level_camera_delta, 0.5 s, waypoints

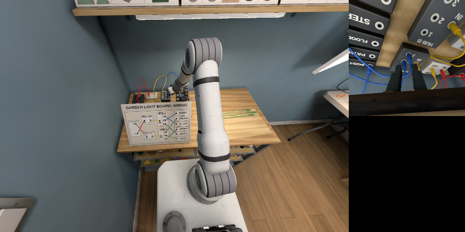R -28 652 702, -34 85 41, -84 -8 -54, 19. Base. Camera 772, 0 80 59, 100 0 0

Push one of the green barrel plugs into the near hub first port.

R575455474449544520500 B500500500
